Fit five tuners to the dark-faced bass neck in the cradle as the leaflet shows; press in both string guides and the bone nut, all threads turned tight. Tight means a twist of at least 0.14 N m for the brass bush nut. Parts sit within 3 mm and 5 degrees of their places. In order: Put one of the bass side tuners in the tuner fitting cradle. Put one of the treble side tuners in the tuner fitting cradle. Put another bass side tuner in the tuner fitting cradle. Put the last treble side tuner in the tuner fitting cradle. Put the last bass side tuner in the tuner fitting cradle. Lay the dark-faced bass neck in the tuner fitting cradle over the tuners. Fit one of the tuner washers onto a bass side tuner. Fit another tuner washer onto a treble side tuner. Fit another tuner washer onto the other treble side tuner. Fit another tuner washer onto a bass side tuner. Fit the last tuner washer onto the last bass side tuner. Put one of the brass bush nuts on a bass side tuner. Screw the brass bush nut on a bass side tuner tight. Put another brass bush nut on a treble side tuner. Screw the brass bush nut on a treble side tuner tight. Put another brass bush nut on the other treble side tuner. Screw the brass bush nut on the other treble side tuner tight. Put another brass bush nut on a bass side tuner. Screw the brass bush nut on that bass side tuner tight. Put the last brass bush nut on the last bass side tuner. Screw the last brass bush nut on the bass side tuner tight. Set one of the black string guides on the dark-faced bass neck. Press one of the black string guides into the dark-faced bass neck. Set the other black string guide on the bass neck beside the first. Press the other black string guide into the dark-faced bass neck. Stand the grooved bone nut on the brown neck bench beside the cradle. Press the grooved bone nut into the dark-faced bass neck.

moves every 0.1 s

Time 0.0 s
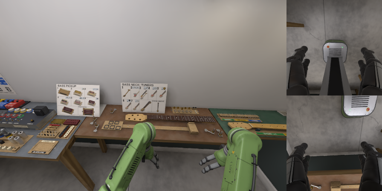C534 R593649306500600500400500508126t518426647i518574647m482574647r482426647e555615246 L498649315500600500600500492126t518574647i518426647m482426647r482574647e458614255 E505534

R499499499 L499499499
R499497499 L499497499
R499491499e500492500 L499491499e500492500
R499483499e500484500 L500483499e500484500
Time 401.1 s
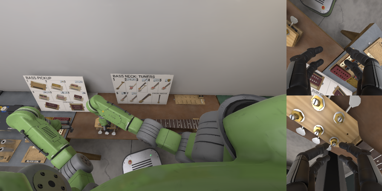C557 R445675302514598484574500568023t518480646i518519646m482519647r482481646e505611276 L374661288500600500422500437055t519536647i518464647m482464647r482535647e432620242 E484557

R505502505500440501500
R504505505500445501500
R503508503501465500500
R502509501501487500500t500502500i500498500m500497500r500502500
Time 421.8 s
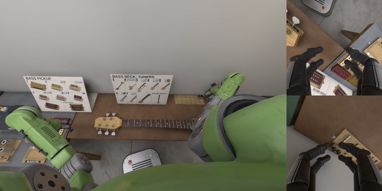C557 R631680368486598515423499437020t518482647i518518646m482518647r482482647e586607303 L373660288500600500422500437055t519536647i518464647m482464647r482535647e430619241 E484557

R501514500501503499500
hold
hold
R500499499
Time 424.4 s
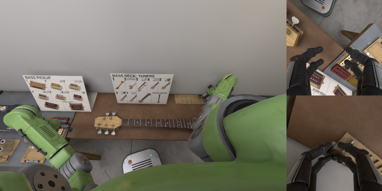C557 R631686369491599512419500441013t518486647i518516647m482518647r482485647e585608306 L374659289500600500422500437055t519536647i518464647m482464647r482535647e431618242 E484557

Ri500495500m500494500r500503500
Rt500504498i500494498m500494498r500505498
Rt500506497i500492496m500490496r500509496
Rt500499500i500499500m500494499r500502500
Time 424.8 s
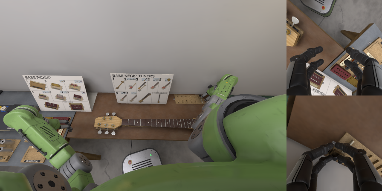C557 R631686369491599512419500441002t518491645i518509645m482515646r482488646e585608306 L374659289500600500422500437055t519536647i518464647m482464647r482535647e431618242 E484557

Rt500497501i500502501m500494500
hold
Rm500494500
Rm500494499r500503499
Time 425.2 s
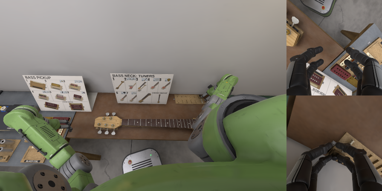C557 R631686369491599512419500441006t518488646i518511646m482514647r482486648e585608306 L374659289500600500422500437055t519536647i518464647m482464647r482535647e431618242 E484557

R500496499m500494500r500504499
R500484499m500493499
R496471497500497499500r500505498
R487465491500492500500r500506498
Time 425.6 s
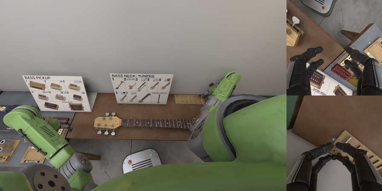C557 R630680368492599512420500440006t518488646i518511646m482512648r482486648e583609303 L373658288500600500422500437055t519536647i518464647m482464647r482535647e430618241 E484557

R473473483500482501500m500494497
R458488475500472501500r500507497
R448500469499465501500
R445505468499462501500r500508497
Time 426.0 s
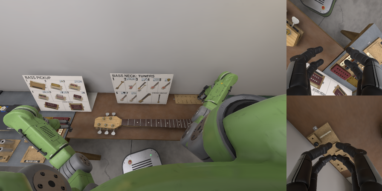C557 R612674357488599507453501412007t518488646i518511646m482513647r482486647e573617295 L374658288500600500422500437055t519536647i518464647m482464647r482535647e431618242 E484557

R445506468499461502500m500493497r500508497
R445506468498461502500 L500500499
R444505469498462502500r500508497
R442505471499464502500r500509497
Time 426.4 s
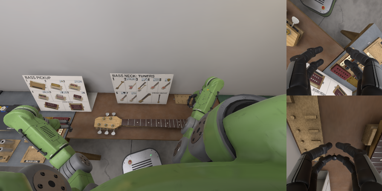C557 R589676344485599498506499400007t518488646i518511646m482513647r482486647e558622282 L374659288500600500422500437055t519536647i518464647m482464647r482535647e431618242 E484557

R440504475499468501500m500492496
R439503479499471501500r500509496
R438501483499475501500r500510496
R437500488499479501500
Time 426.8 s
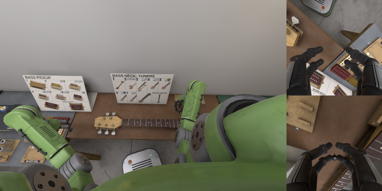C557 R563677336488599492544498410007t518488646i518511646m482513647r482487647e546624270 L374659288500600500422500437055t519536647i518464647m482464647r482535647e431618242 E484557

R437499493500483501500
R437497498500488501500m500491496
R436496500500490501500r500510496
R436495501501490501500m500490496
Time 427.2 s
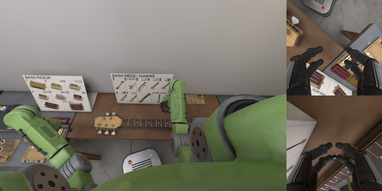C557 R540676336490599490558498419007t518488646i518511646m482513646r482487647e542624266 L374659288500600500422500437055t519536647i518464647m482464647r482535647e431618242 E484557

R436494499501487501500m500490497r500511496e493498503
R436492497501483502500e492495507 Le500500500
R437491493501478502500m500489497
R438491489500473501500r500511496
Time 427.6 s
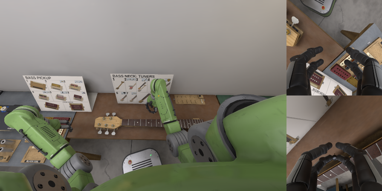C557 R510674334493599489579499439007t518488646i518511646m482513647r482488647e538624268 L374659288500600500422500437055t519536647i518464647m482464647r482535647e431619242 E484557

R438490486500469501500
R439488483500465502500
R440488480500461502500m500488496
R440487478500458501500m500488495
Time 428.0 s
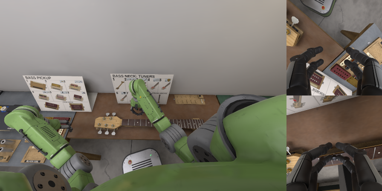C557 R485669327499599487599499487007t518488646i518511646m482513647r482487647e531620273 L374659288500600500422500437055t519536647i518464647m482464647r482535647e431619242 E484557

R440487477500457501500r500512495
R441487476499456501500m500488495
R441488476499456501500m500488495
R441488476500457501500r500513495
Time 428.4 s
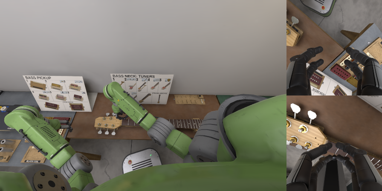C557 R460664317508599488587499549007t518488646i518511646m482512647r482487647e517613277 L374659288500600500422500437055t519536647i518464647m482464647r482535647e431619242 E484557

R450499479500463502500
R465518485500473502500m500487494
R481529491500485501500
R493528496500494501500
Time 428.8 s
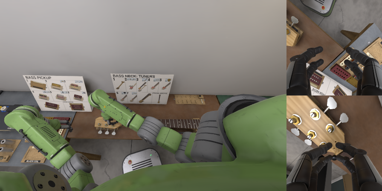C557 R447672312512599491566499575007t518488646i518511646m482512647r482487647e507611278 L374659288500600500422500437055t519536647i518464647m482464647r482535647e432619242 E484557

R500520499500498502500
Rr500514494
R502502499
Rm500487494
